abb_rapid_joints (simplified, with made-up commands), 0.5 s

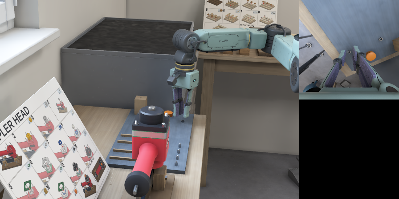R joints 99 92 -85 122 -85 93 -22, 549 -251 42, 0 0 -100, 71 -70 0, 19. Torso joints 601. Base. Camera 843 1219 628, -11 -93 -34, -99 11 3
MoveAbsJ [99.0,92.5,-84.9,122.0,-85.1,92.9,-22.0], v10, fine, tool0;
g_MoveTo 19.3;
Set_torso [601.0];
Set_base [0.0,0.0,0.0];

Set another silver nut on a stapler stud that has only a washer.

MoveAbsJ [99.0,91.9,-86.1,122.2,-86.4,92.2,-23.1], v10, fine, tool0;
Set_base [0.1,0.0,0.0];
